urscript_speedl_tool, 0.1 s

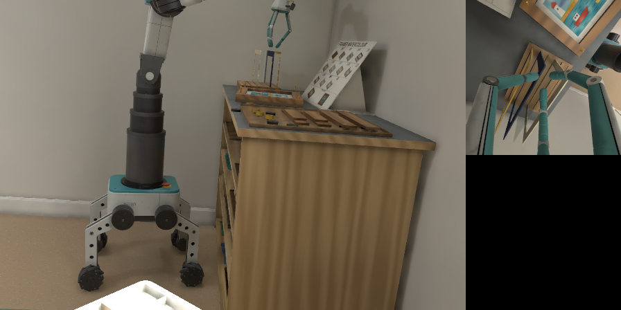R 183 -9 2143, -10 99 0, -99 -10 -3, 26, tips 0 -17 200, 16 9 200, -19 11 200. Base. Camera 1016, 2 23 97, 100 -8 0

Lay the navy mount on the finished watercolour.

speedl(in_tool([-0.206, 0.006, 0.008, 0.19, 0.01, -0.09]), a=5)
rq_move(223)
set_thumb([0.000, 0.000, 0.000])
set_index([-0.019, -0.007, 0.000])
set_middle([0.000, 0.000, 0.000])
set_base([0.000, 0.000, 0.00])
